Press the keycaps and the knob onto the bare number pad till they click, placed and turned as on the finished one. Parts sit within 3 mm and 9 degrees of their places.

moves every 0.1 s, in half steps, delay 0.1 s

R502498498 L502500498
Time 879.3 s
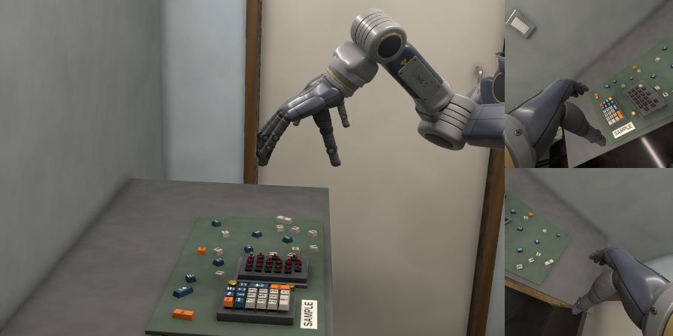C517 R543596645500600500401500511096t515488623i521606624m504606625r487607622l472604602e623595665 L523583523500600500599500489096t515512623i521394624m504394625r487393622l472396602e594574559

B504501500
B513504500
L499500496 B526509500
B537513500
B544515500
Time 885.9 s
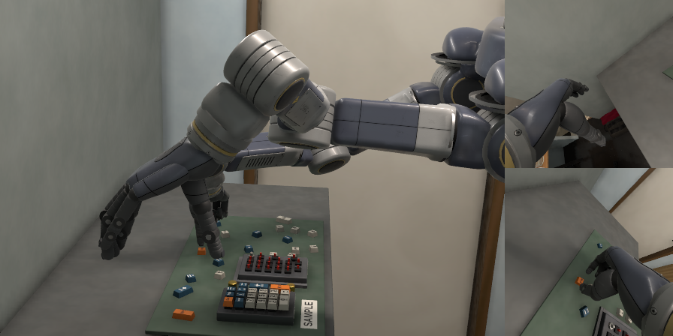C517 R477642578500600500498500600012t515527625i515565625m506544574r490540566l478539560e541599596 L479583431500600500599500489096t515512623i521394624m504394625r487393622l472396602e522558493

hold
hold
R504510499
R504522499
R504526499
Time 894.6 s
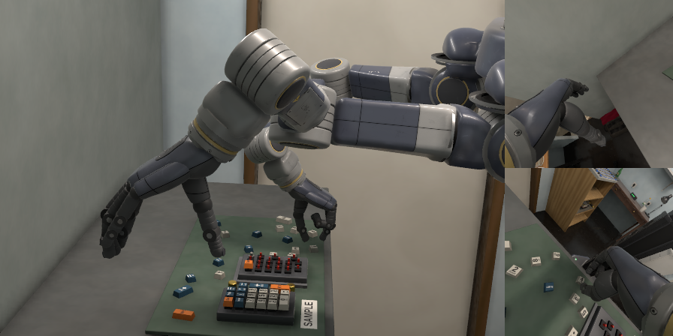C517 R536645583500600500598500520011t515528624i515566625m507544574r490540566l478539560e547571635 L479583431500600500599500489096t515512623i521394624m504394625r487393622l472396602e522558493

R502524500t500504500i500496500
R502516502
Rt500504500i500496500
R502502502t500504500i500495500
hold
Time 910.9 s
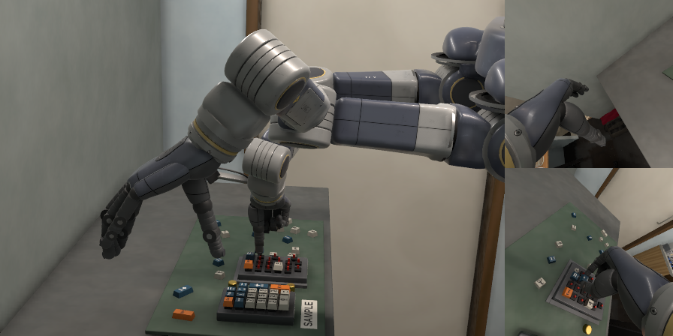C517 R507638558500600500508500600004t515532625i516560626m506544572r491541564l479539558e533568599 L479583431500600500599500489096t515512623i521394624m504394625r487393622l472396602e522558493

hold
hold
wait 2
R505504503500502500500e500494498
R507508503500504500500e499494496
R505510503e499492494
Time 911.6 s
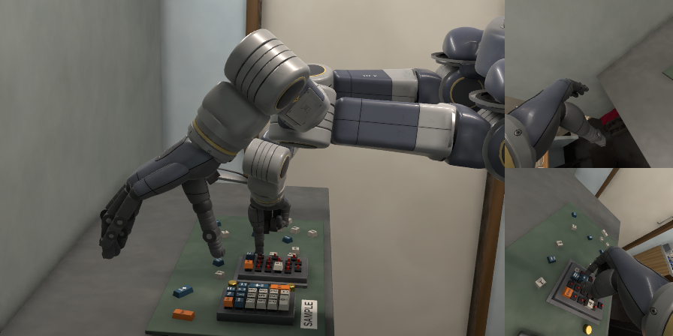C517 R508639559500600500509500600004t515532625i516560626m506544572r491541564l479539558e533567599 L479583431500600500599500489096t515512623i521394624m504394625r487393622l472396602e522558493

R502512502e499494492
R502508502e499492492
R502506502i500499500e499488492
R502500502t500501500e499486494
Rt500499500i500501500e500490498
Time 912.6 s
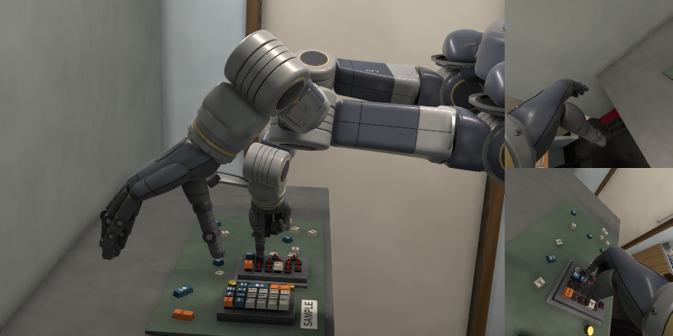C517 R507639558500600500510500599011t515528625i515564626m506544572r491541564l479539558e533559596 L479583431500600500599500489096t515512623i521394624m504394625r487393622l472396602e522558493

R463488486500520500500m500500502
R445492477500526500500r500500501
R436500473500530500500
R441508476500528500500i500500499
R452514480498524502500
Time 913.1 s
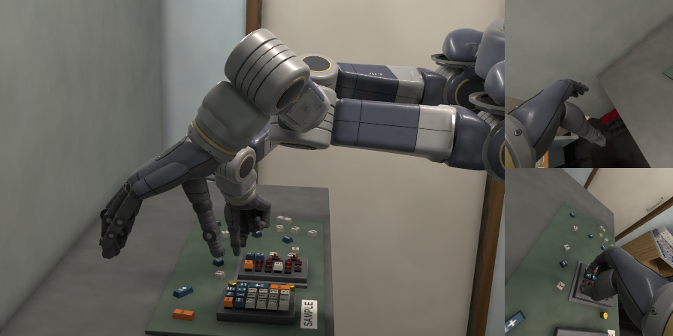C517 R494637553501600500532500595013t515527625i515566626m506544574r491541566l479539559e533565580 L479583431500600500599500489096t515512623i521394624m504394625r487393622l472396602e522558493

R472516489498516502500
R487518498500508502500
R496516503
R502512502
R502506502
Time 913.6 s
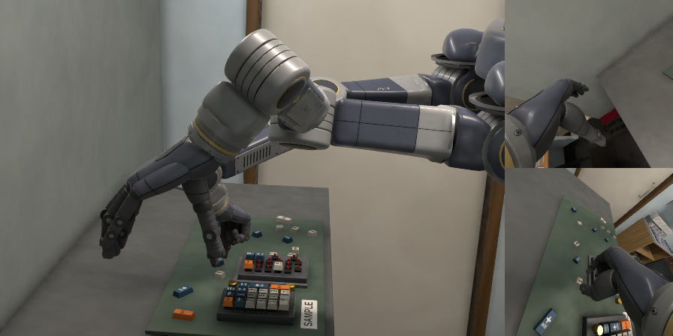C517 R488642550501600500541500591012t515527625i515566625m506544574r491541566l479539559e536572570 L479583431500600500599500489096t515512623i521394624m504394625r487393622l472396602e522558493

hold
hold
R505498503
hold
R505502503
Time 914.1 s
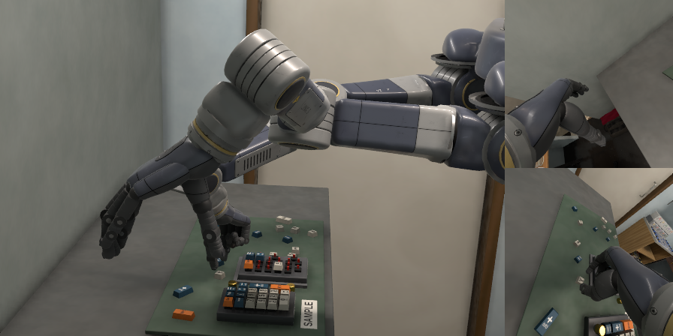C517 R488642550500600500541500591012t515527625i515566625m506544574r491541566l479539559e536572570 L479583431500600500599500489096t515512623i521394624m504394625r487393622l472396602e522558493

R505514503
R507524503
R506524501
R504518501
R502510502
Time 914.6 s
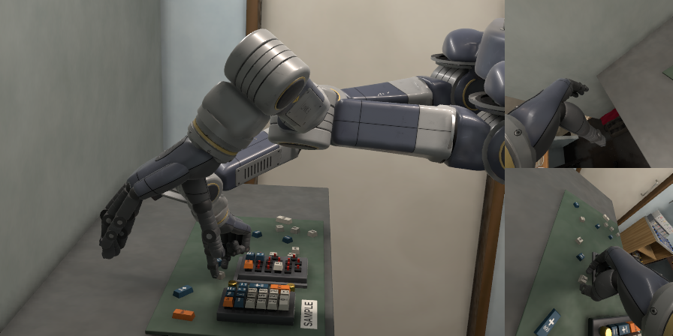C517 R488648550500600500541500591012t515527625i515566625m506544574r491541566l479539559e537575569 L479583431500600500599500489096t515512623i521394624m504394625r487393622l472396602e522558493

Re505514493
hold
Re504518501
hold
Rt500505500i500497501e506518499
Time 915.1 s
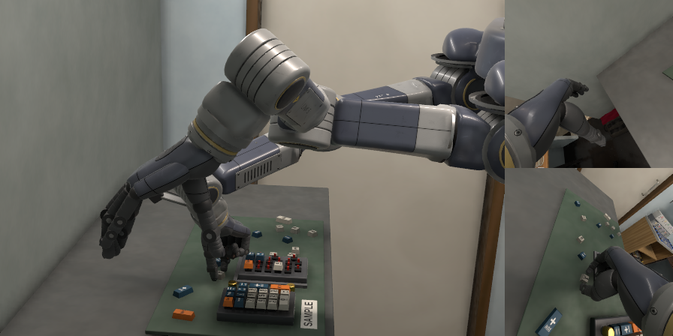C517 R488648550500600500541500591012t515527625i515566625m506544574r491541566l479539559e537578569 L479583431500600500599500489096t515512623i521394624m504394625r487393622l472396602e522558493

R505500503t500506500
R505502503i500495500
hold
Ri500496499m500500499r499500499
Rt500501499m500500498l500500499
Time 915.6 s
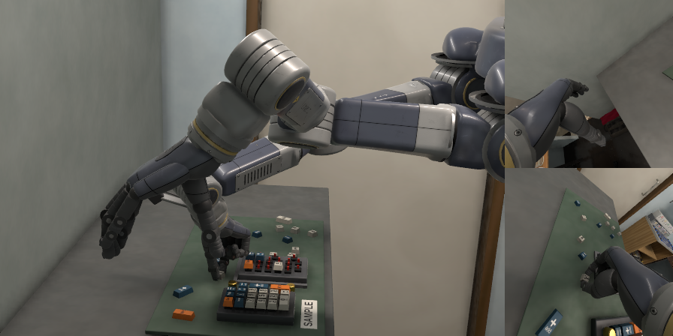C517 R488649550500600500541500591005t515533625i515561625m506544574r490541566l479539559e538580569 L479583431500600500599500489096t515512623i521394624m504394625r487393622l472396602e522558493

R504496501
R506486501500498500500i500498500r500500499
R507474503500492500500t500502500
R511464502498478502500
R516458501498460500500
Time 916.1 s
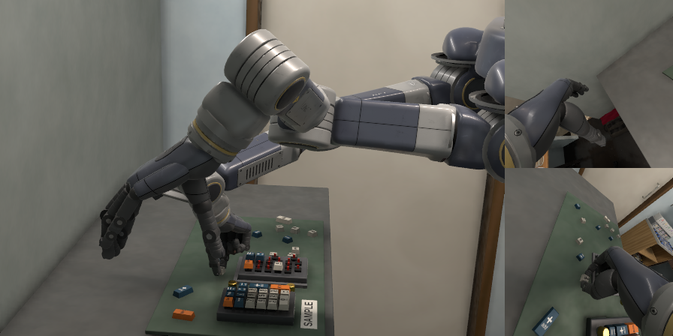C517 R489644550500600500534500594004t515533624i515560626m506544572r490540564l479539558e536578575 L479583431500600500599500489096t515512623i521394624m504394625r487393622l472396602e522558493

R523462502500442500500
R527470501500430500500m500500499
R530484499500422500500e494476566
R530494499500420500500e497474562
R530498499502418500500e501478561
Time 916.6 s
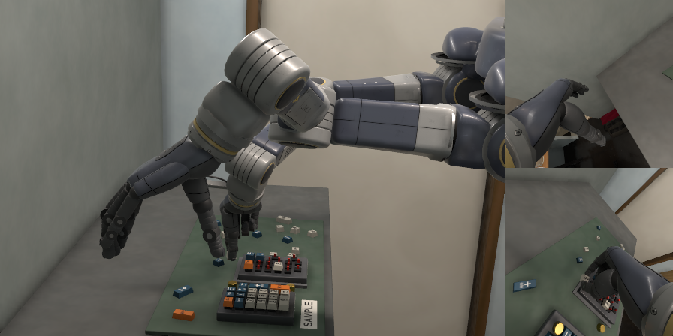C517 R495638550499600500469500595004t515533624i515560626m506544572r490540564l479539558e533572594 L479583431500600500599500489096t515512623i521394624m504394625r487393622l472396602e522558493

R530498499500418500500e505482564
R530500499500420498500e508476566
R530500499500420498500e510472565
R528500499500418500500e514476567
R528498499500418500500e521478569
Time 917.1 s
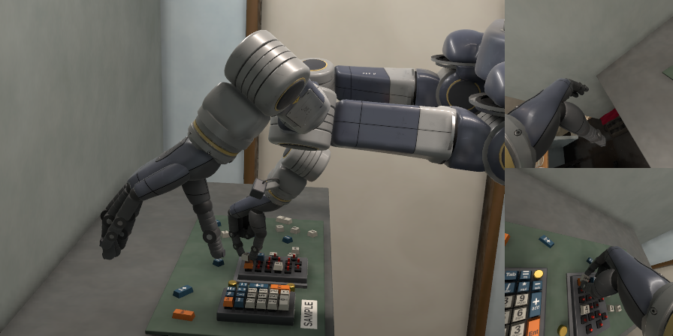C517 R502638549500600500411500546004t515533624i515560626m506544572r490540564l479539558e536565612 L479583431500600500599500489096t515512623i521394624m504394625r487393622l472396602e522558493

R530498499500418500500e526474575
R531500501500418500500e531480572
R529498501498420500500e535474571
R528500499498420500500e538474566
R528498499500418500500e535464551
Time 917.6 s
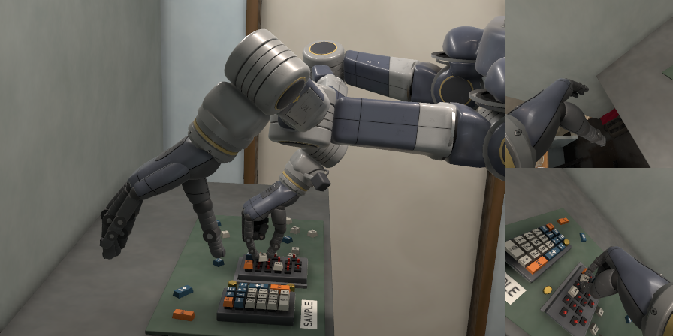C517 R510638549499600500404499471004t515533624i515560626m506544572r490540564l479539558e544558630 L479583431500600500599500489096t515512623i521394624m504394625r487393622l472396602e522558493

R530500499500420498500e531456535
R524496498498430498500e521444515
R520498498498440500500e511440494
R518498499500446500500e504432477
R514498500500454500500e501460482
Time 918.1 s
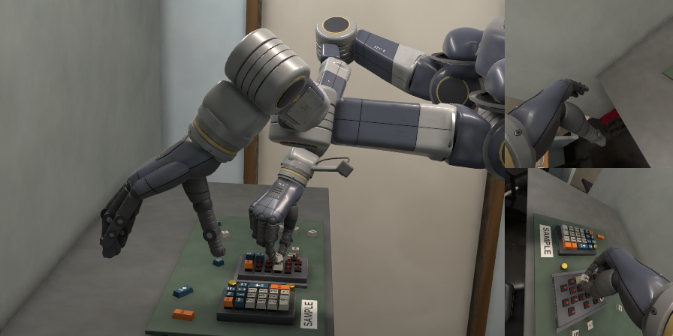C517 R516638549500600501441501420004t515533624i515560626m506544572r490540564l479539558e549543633 L479583431500600500599500489096t515512623i521394624m504394625r487393622l472396602e522558493

R510498498498460502500e504514513
R514500500498462500500e509566541
R518500499500462500500e513594549
R516500499500460500500e513600538
R516500499500456500500e510590523
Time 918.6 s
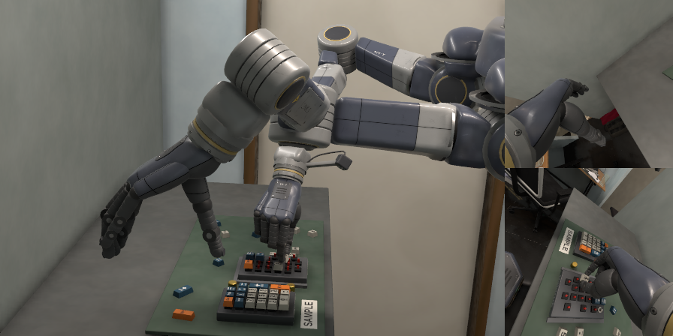C517 R519638548500600500473500404004t515533624i515560626m506544572r490540564l479539558e552558641 L479583432500600500599500489096t515512623i521394624m504394625r487393622l472396602e522558493

R514500500500462500500e506560511
R510500500500478500500e500526500
R504500499500490500500
hold
hold
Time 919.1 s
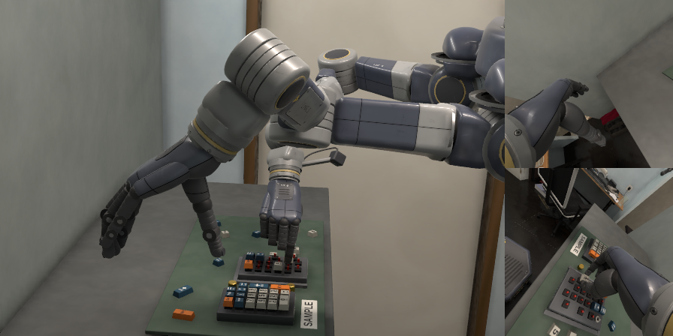C517 R521638548500600499492499400004t515533624i515560626m506544572r490540564l479539558e552566642 L479583431500600500599500489096t515512623i521394624m504394625r487393622l472396602e522558493

hold
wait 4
R502504500500504502500
R502510500500506502500
R504512499500504500500
R502512500
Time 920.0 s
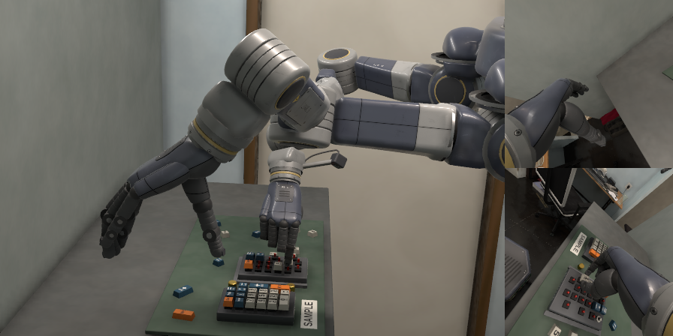C517 R521639548499600500490500401004t515533624i515560626m506544572r490540564l479539558e552566641 L479583431500600500599500489096t515512623i521394624m504394625r487393622l472396602e522558493

R502510500
R502508502t500501500
R502502502i500499500
R502498502t500499500i500501500
R502492502t500497500i500502500
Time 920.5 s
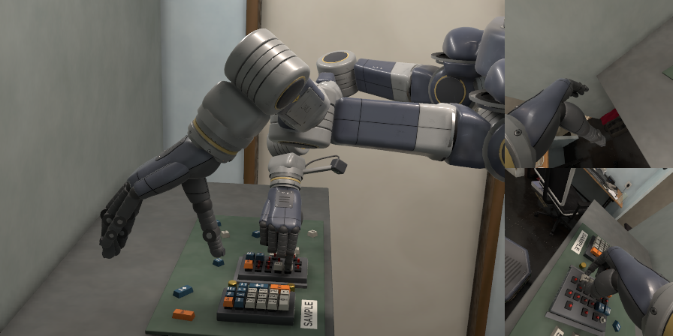C517 R521642548500600500489500401004t515533624i515561626m506544572r490540564l479539558e552567641 L479583431500600500599500489096t515512623i521394624m504394625r487393622l472396602e522558493

R500488500t500495500i500504500
R490484492500502500500t500495500i499505500
R478480480m500500501r500500501l500500501
R457482463500504500500m500500502e466496457
R436486448500506500500e457502443
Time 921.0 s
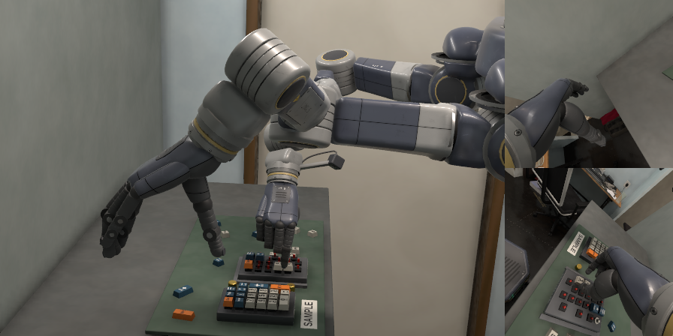C517 R517638545500600500488500401012t515528624i515566626m506544572r490540565l478539559e548565637 L479583432500600500599500489096t515512623i521394624m504394625r487393622l472396602e522558493

R422492437500506500500r500500501e452512427
R417496432500508502500m500500501e453514417
R416500430500508502500e457516410
R414498430500508502500e465522407
R415498432500508502500e470522398
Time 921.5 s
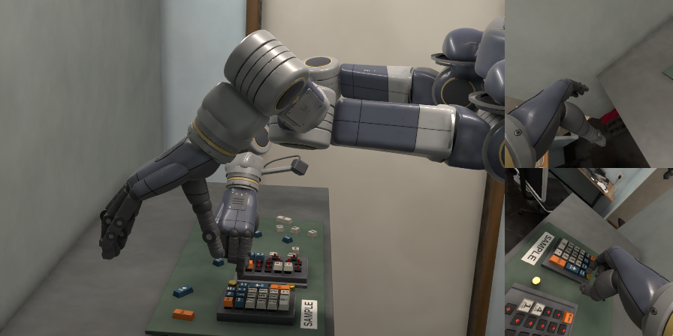C517 R495637527500600500481500402012t515527624i515566626m507544574r490540566l478539559e536569614 L479583431500600500599500489096t515512623i521394624m504394625r487393622l472396602e522558493

R417502436500508502500e476526390
R431508445498506502500e486526401
R448516459498504502500e495524414
R469518477e500518443
R489518494500502502500
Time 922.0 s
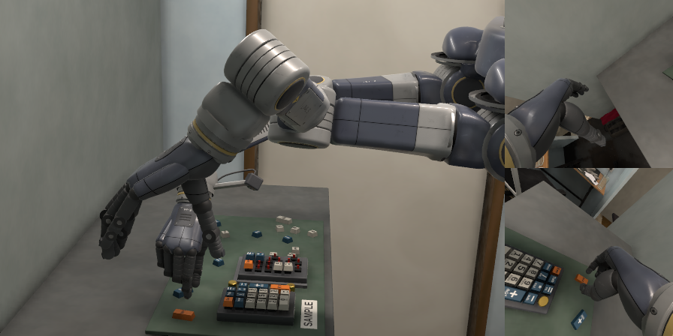C517 R476639511500600500476500403012t515527624i515566626m507544574r490540566l478539559e533574591 L479583431500600500599500489096t515512623i521394624m504394625r487393622l472396602e522558493

R498516502
R502510502
R502504502
hold
hold
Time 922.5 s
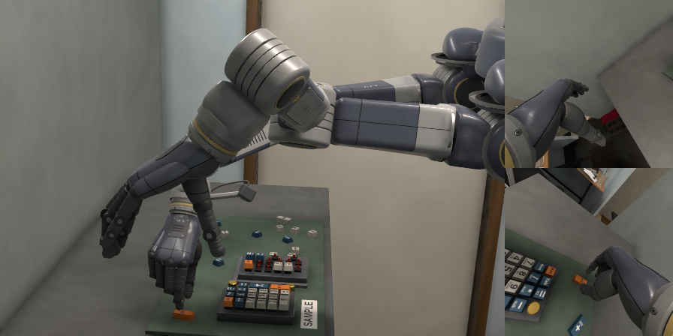C517 R475642511500600500476500403012t515527624i515566626m507544574r490540566l478539559e534576589 L479583431500600500599500489096t515512623i521394624m504394625r487393622l472396602e522558493

hold
hold
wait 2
R505498503
hold
R503496504
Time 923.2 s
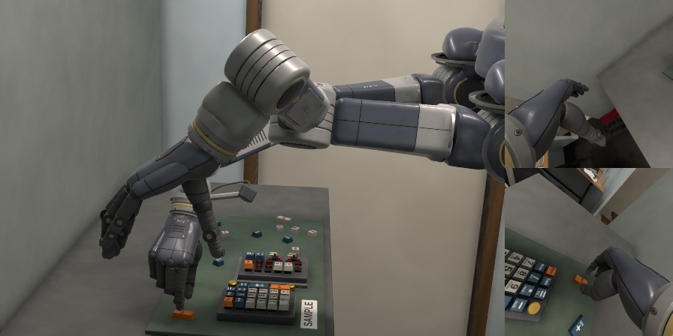C517 R475642511500600500476500403012t515527624i515566626m507544574r490540566l478539559e534576590 L479583431500600500599500489096t515512623i521394624m504394625r487393622l472396602e522558493

hold
hold
R502512502
R500524500
R500526500
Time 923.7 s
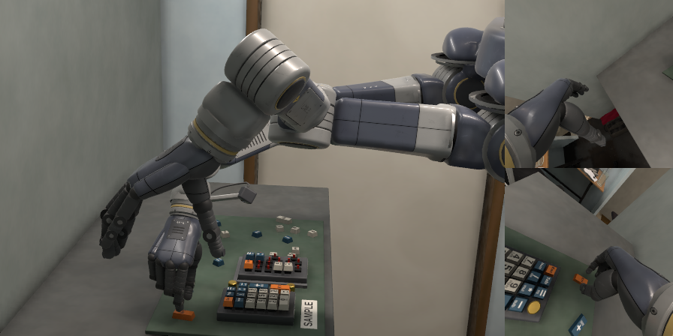C517 R475645511500600500476500403012t515527624i515566626m507544574r490540566l478539559e534578589 L479583431500600500599500489096t515512623i521394624m504394625r487393622l472396602e522558493

R502520502t500505500i501493500
R504514501
R502506502t500505500i501493500
Ri500497499
Ri500496499m500500499r500500499
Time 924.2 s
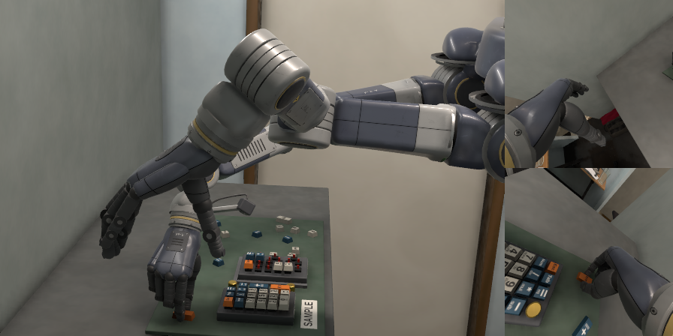C517 R474648511500600500476500403005t515532625i516560626m507544574r490540566l478539559e534580587 L479583431500600500599500489096t515512623i521394624m504394625r487393622l472396602e522558493

Rt500502499i500496499l501500499
R503496504m500500498
R505486505r500500499
R510474508
R524460522r500500499
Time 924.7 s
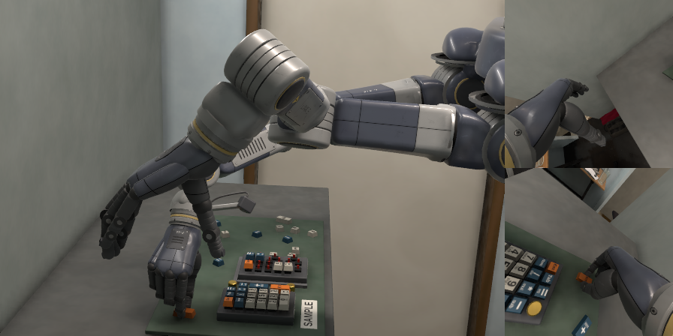C517 R475646512500600500476500403004t515532624i516559626m507544572r490540565l479539558e534578590 L479583431500600500599500489096t515512623i521394624m504394625r487393622l472396602e522558493

R540452540500496500500e499464573
R557458559500494500500e507464594
R572470570500494498500e516470603
R576484574500492498500e526482601
R577494576500492498500e531488592
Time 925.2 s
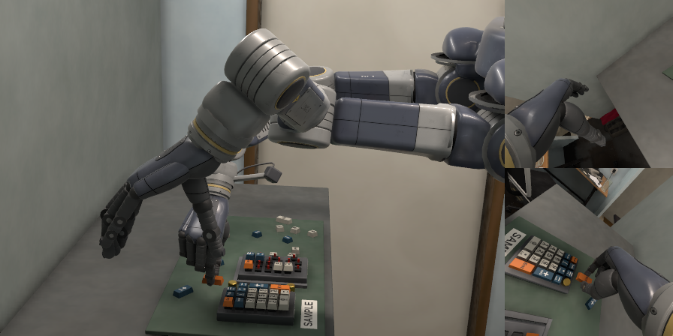C517 R490637527499600500480500402004t515532624i516559626m507544572r490540564l479539558e537570615 L479583431500600500599500489096t515512623i521394624m504394625r487393622l472396602e522558493

R574498574500492498500e538494589
R575500576500492500500e543496584
R576500574500492500500e549492581
R576500574500492498500e551496572
R574500574500492498500e557498569
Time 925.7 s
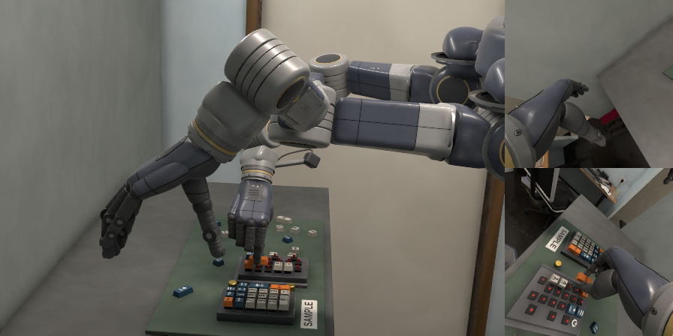C517 R510637547499600500487500401004t515532624i516559626m507544572r490540564l479539558e550567638 L479583431500600500599500489096t515512623i521394624m504394625r487393622l472396602e522558493

R572500572500494498500
R562500560502494498500
R547500544502494500500
R527504526
R512504512
